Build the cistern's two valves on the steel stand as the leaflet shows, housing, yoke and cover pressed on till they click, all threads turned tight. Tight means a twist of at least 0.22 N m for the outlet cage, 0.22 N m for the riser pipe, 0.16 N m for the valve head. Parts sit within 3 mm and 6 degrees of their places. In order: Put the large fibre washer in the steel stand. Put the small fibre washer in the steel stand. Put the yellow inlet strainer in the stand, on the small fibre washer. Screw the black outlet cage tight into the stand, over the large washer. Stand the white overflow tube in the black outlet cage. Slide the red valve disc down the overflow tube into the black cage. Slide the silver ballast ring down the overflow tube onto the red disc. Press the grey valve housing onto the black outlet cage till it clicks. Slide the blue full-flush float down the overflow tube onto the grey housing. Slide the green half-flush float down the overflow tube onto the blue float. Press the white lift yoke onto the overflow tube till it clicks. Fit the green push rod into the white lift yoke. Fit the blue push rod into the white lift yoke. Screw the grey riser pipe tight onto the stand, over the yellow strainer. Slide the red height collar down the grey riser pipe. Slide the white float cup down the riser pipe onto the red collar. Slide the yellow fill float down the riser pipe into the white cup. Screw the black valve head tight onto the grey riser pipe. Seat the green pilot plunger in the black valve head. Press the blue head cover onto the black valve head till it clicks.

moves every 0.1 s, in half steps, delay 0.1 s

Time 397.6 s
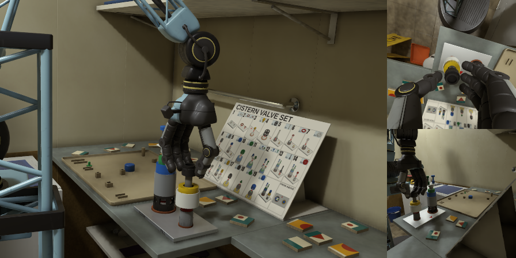C511 R503571490500600500423500564042t500466676i530531678m500532678r470531678e417429463

R500500500500412500500m500499500
R503500501500412500500
R503500501500410500500
R501500502500430500500t500504500i500497500m500497500r500497500
R500500500500464500500t500505500i500493500m500495500r500494500
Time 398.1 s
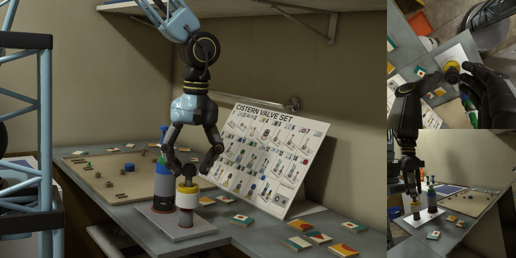C511 R503571490500600500400500491042t500466676i530531678m500531678r470531678e419429461

R500500500t500505500i500495500m500495500r500491500
Rt500505500i500495500m500500499r500496500
Rt500505500i500495500m500501500r500496500
Rt500501500i500500501m500498500r500501500
Rt500503499i500500499m500495500r500499500
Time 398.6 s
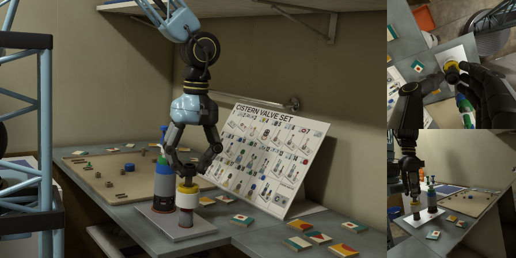C511 R503571491500600500402500483034t500473676i530524678m500530678r470524678e419429460

Rt500507497i500498499m500493498r500497499
Rt500510496i500496498m500492498r500495499
hold
R500498500500518500500t500510497i500496499m500491498r500496499
R499498498500552500500
R498500496500578500500m500490498
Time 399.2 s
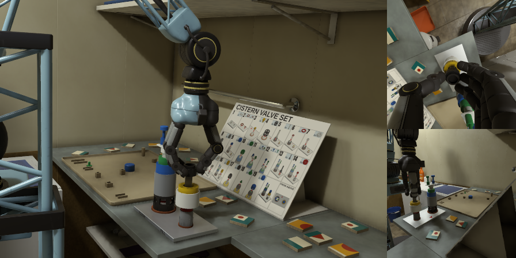C511 R503571491500600500401500487031t500475675i530521676m500529678r470519677e419429461

R498500496500588500500r500498500
R497498497499590498500m500489497
R497498499499590498500
R497500499500590500500
R497500499500590500500
